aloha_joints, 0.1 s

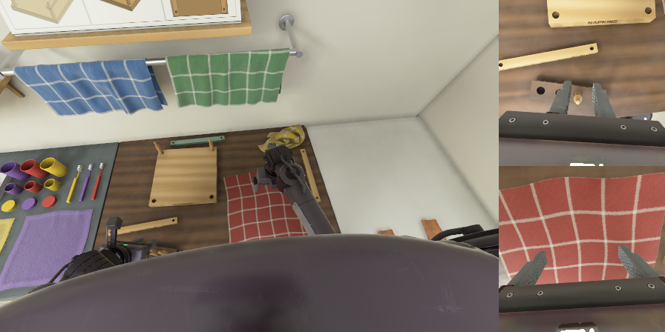R joints -3 1 -14 95 -1 -92 15, 421 -135 843, 0 0 -100, 0 -100 0, 110. L joints -54 15 23 132 -44 -43 33, 265 289 903, 41 -10 -91, -22 -98 0, 32. Torso joints 863. Base. Head -8 60. Camera 118 -8 1557, 49 -7 -87, -14 -99 0
[-0.951, 0.264, 0.398, 2.302, -0.772, -0.753, 0.579, 0.29, -0.061, 0.015, -0.246, 1.661, -0.014, -1.598, 0.260, 1.00, 0.863, 0.000, 0.000, 0.000, -0.138, 1.049]

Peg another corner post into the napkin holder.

[-0.995, 0.245, 0.399, 2.267, -0.711, -0.699, 0.498, 0.29, -0.060, 0.014, -0.246, 1.659, -0.014, -1.598, 0.260, 1.00, 0.863, 0.000, 0.000, 0.000, -0.138, 1.049]
